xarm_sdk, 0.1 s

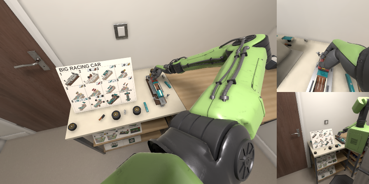R 482 -473 90, 21 47 -86, 90 -43 -1, 5, tips 16 32 124, 15 61 125, 6 43 75, -10 40 66. Base. Head -38 52. Camera 109 -46 625, 49 -38 -79, -61 -79 0
arm.set_servo_cartesian([482.0, -472.9, 90.5, -179.1, -30.9, 64.3])
arm.set_gripper_position(47)
arm.move_thumb(15.5, 31.9, 124.2)
arm.move_index(15.4, 61.1, 125.4)
arm.move_middle(6.2, 43.2, 74.7)
arm.move_ring(-9.8, 39.7, 66.2)
base.move(0.0, 0.0, 0.0)
head.move(-37.9, 52.1)

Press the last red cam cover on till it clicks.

arm.set_servo_cartesian([481.5, -472.5, 89.1, -179.2, -30.8, 64.4])
arm.set_gripper_position(39)
arm.move_thumb(13.5, 32.8, 124.1)
arm.move_index(15.0, 62.6, 125.6)
arm.move_middle(6.1, 43.6, 74.3)
arm.move_ring(-10.3, 39.9, 66.1)
base.move(-0.1, 0.0, 0.0)
